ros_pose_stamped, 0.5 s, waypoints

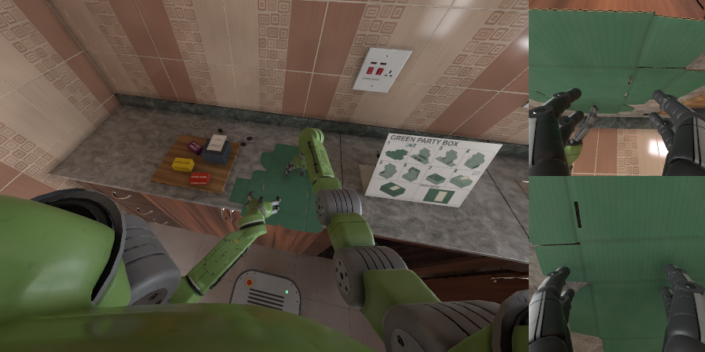R 627 -57 908, 0 0 -100, 0 100 0, 126, tips 18 -74 147, 18 74 147, -18 74 147, -18 -74 147. L 441 89 938, 72 0 -70, 0 100 0, 99, tips 18 57 147, 18 -58 147, -18 -58 147, -18 58 147. Base. Head 12 56. Camera 103 16 1644, 54 12 -83, 21 -98 0
right_pose: {position: {x: 0.6270, y: -0.0568, z: 0.9080}, orientation: {x: -0.001, y: -1.000, z: 0.001, w: 0.000}}
right_gripper: {position: 0.1261}
right_thumb: {thumb_x: 0.0182, thumb_y: -0.0738, thumb_z: 0.1469}
right_index: {index_x: 0.0184, index_y: 0.0737, index_z: 0.1467}
right_middle: {middle_x: -0.0184, middle_y: 0.0737, middle_z: 0.1467}
right_ring: {ring_x: -0.0184, ring_y: -0.0737, ring_z: 0.1467}
left_pose: {position: {x: 0.4412, y: 0.0885, z: 0.9381}, orientation: {x: -0.001, y: 0.921, z: 0.002, w: 0.390}}
left_gripper: {position: 0.0992}
left_thumb: {thumb_x: 0.0183, thumb_y: 0.0574, thumb_z: 0.1471}
left_index: {index_x: 0.0184, index_y: -0.0578, index_z: 0.1466}
left_middle: {middle_x: -0.0184, middle_y: -0.0578, middle_z: 0.1466}
left_ring: {ring_x: -0.0184, ring_y: 0.0578, ring_z: 0.1466}
base: {forward: 0.0000, left: 0.0000, turn_left: 0.000}
head: {pan: 0.211, tilt: 0.979}

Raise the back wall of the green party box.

right_pose: {position: {x: 0.6271, y: -0.0556, z: 0.8917}, orientation: {x: -0.001, y: -1.000, z: 0.001, w: -0.001}}
right_thumb: {thumb_x: 0.0190, thumb_y: -0.0735, thumb_z: 0.1474}
right_index: {index_x: 0.0184, index_y: 0.0736, index_z: 0.1467}
right_middle: {middle_x: -0.0184, middle_y: 0.0736, middle_z: 0.1467}
left_pose: {position: {x: 0.3452, y: 0.0382, z: 0.9205}, orientation: {x: 0.001, y: 0.878, z: 0.001, w: 0.479}}
left_gripper: {position: 0.0993}
left_index: {index_x: 0.0184, index_y: -0.0577, index_z: 0.1461}
left_middle: {middle_x: -0.0184, middle_y: -0.0577, middle_z: 0.1461}
left_ring: {ring_x: -0.0184, ring_y: 0.0577, ring_z: 0.1461}
base: {forward: 0.0001, left: 0.0001, turn_left: 0.000}
head: {pan: 0.208, tilt: 0.979}
